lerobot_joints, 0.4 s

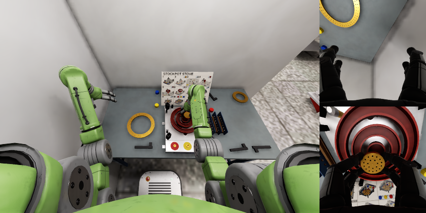R joints 1 -7 61 47 135 127 54, 525 -206 127, 0 -1 -100, 17 99 -1, 35, tips 19 -25 146, 18 26 146, -18 25 146, -18 -26 146. L joints 20 -18 85 62 60 -148 -31, 502 351 317, 26 9 -96, -33 94 0, 126, tips 18 81 143, 18 -81 143, -18 -81 143, -18 81 142. Torso joints 823. Base. Head 0 55. Camera 105 1 839, 57 0 -82, 0 -100 0
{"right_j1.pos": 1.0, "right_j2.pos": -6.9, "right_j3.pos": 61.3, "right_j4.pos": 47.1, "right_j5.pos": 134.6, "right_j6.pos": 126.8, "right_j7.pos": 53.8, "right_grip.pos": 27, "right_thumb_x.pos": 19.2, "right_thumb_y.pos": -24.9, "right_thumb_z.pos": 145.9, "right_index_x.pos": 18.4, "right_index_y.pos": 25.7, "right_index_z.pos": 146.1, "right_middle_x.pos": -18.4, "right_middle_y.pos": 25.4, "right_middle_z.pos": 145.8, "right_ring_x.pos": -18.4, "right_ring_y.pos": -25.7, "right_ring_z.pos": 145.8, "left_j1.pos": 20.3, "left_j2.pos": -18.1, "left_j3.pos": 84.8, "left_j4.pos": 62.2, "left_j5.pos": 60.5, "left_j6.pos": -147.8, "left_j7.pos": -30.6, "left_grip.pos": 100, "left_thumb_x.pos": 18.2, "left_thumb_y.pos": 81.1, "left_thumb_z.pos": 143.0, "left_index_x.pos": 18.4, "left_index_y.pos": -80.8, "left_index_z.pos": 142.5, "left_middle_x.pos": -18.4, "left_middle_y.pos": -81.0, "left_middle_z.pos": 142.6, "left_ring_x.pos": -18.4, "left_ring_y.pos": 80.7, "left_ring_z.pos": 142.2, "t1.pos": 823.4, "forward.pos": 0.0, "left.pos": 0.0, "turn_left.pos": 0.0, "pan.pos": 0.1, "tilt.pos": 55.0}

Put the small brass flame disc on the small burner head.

{"right_j1.pos": 0.2, "right_j2.pos": -7.7, "right_j3.pos": 60.7, "right_j4.pos": 48.1, "right_j5.pos": 135.4, "right_j6.pos": 126.4, "right_j7.pos": 55.1, "right_grip.pos": 16, "right_thumb_x.pos": 18.2, "right_thumb_y.pos": -4.7, "right_thumb_z.pos": 138.5, "right_index_x.pos": 21.4, "right_index_y.pos": -5.3, "right_index_z.pos": 133.1, "right_middle_x.pos": -15.4, "right_middle_y.pos": -4.7, "right_middle_z.pos": 132.8, "right_ring_x.pos": -16.4, "right_ring_y.pos": 5.1, "right_ring_z.pos": 132.0, "left_j1.pos": 20.3, "left_j2.pos": -18.2, "left_j3.pos": 84.8, "left_j4.pos": 62.2, "left_j5.pos": 60.5, "left_j6.pos": -147.8, "left_j7.pos": -30.6, "left_grip.pos": 100, "left_thumb_x.pos": 18.2, "left_thumb_y.pos": 81.1, "left_thumb_z.pos": 143.0, "left_index_x.pos": 18.4, "left_index_y.pos": -80.7, "left_index_z.pos": 142.6, "left_middle_x.pos": -18.4, "left_middle_y.pos": -82.0, "left_middle_z.pos": 142.4, "left_ring_x.pos": -18.4, "left_ring_y.pos": 80.7, "left_ring_z.pos": 142.1, "t1.pos": 823.5, "forward.pos": 0.0, "left.pos": 0.0, "turn_left.pos": 0.0, "pan.pos": 0.1, "tilt.pos": 55.0}
